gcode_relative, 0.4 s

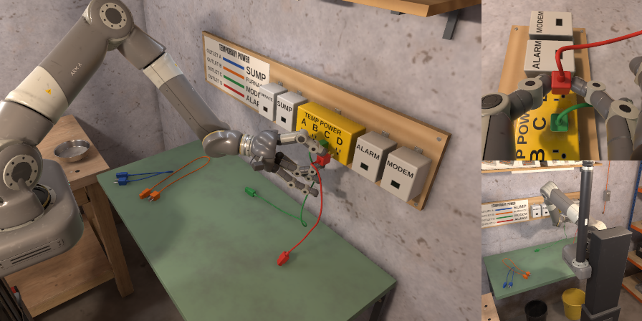R 735 -182 358, 64 -76 -4, -1 4 -100, 19, tips 0 -23 175, 30 90 178, 0 19 178, -30 91 178. Camera 150 -733 887, 44 70 -57, 84 -54 -1

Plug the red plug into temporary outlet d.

G91 G1 X0.0 Y0.0 Z0.0 A0.0 B0.0 C0.0 S3.9
M100 (index) 0.0 2.7 -1.0
M100 (ring) 0.0 2.5 -1.2
